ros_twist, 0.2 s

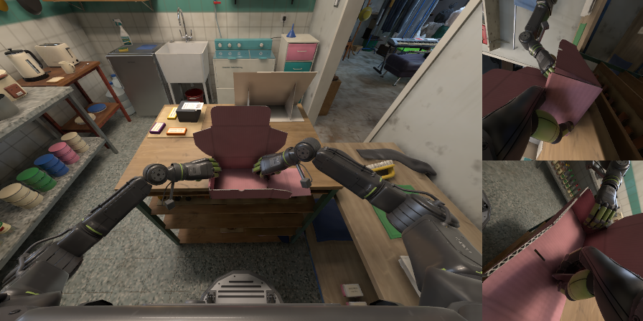R 509 -116 15, 34 -5 -94, -5 100 -7, 15, tips 13 42 123, 24 54 120, 3 90 123, -13 91 122, -27 83 109. L 498 114 32, 55 -26 -79, 0 95 -31, 8, tips 20 -34 124, 21 -56 123, 4 -57 123, -13 -60 122, -27 -65 110. Base. Head 0 48. Camera 97 0 563, 67 0 -74, 0 -100 0

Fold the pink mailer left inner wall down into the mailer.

right_twist: {linear: {x: 0.000, y: 0.000, z: 0.000}, angular: {x: 0.00, y: 0.00, z: 0.00}}
right_gripper: {position: 0.000}
right_thumb: {thumb_x: 0.000, thumb_y: 0.000, thumb_z: 0.000}
right_index: {index_x: 0.003, index_y: 0.014, index_z: 0.003}
right_middle: {middle_x: 0.010, middle_y: -0.014, middle_z: 0.001}
right_ring: {ring_x: 0.000, ring_y: 0.000, ring_z: 0.000}
right_little: {little_x: 0.000, little_y: 0.000, little_z: 0.000}
left_twist: {linear: {x: 0.001, y: 0.000, z: -0.022}, angular: {x: -0.10, y: -0.25, z: 0.06}}
left_gripper: {position: 0.000}
left_thumb: {thumb_x: -0.013, thumb_y: 0.012, thumb_z: 0.011}
left_index: {index_x: 0.000, index_y: -0.020, index_z: 0.012}
left_middle: {middle_x: -0.005, middle_y: -0.008, middle_z: 0.004}
left_ring: {ring_x: -0.003, ring_y: -0.005, ring_z: 0.001}
left_little: {little_x: -0.004, little_y: -0.008, little_z: 0.001}
cmd_vel: {linear: {x: 0.000, y: 0.000}, angular: {z: 0.00}}
head: {pan: 0.00, tilt: 0.00}
